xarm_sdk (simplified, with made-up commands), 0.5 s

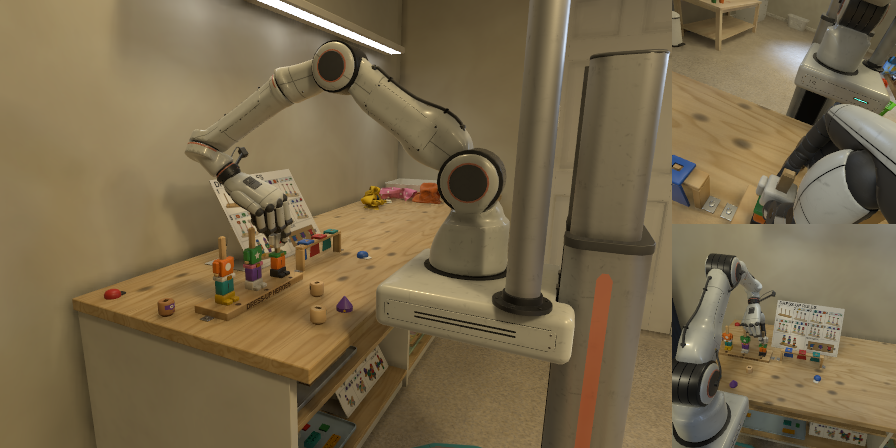R 575 -50 132, -2 -32 -95, -100 1 2, 10, tips 22 44 177, 22 87 178, 9 64 89, -14 61 80, -31 59 72. Base. Camera -113 870 415, 47 -86 -21, -88 -48 0
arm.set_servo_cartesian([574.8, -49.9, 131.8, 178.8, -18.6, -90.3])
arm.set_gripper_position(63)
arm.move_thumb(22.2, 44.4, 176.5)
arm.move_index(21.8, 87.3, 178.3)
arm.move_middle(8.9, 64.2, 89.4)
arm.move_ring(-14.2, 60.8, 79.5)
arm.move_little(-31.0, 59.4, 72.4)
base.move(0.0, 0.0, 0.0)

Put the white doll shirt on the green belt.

arm.set_servo_cartesian([574.9, -49.4, 116.4, 179.1, -18.2, -90.3])
arm.set_gripper_position(0)
arm.move_thumb(23.6, 56.5, 173.5)
arm.move_index(23.9, 75.1, 175.1)
arm.move_middle(8.7, 64.3, 89.5)
arm.move_ring(-14.8, 60.6, 79.5)
arm.move_little(-30.4, 59.3, 72.5)
